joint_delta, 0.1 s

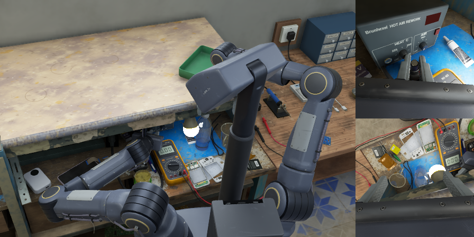R joints -9 30 31 87 -31 81 46, 442 -55 265, 0 0 -100, 0 100 0, 110. L joints 66 97 75 118 19 -48 52, 567 154 46, 85 -30 -43, -33 -94 0, 15. Torso joints 401. Camera -666 215 1230, 74 -9 -67, -9 -100 4

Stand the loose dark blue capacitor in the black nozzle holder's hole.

R500500500499500500500500 L504508492495490505500494
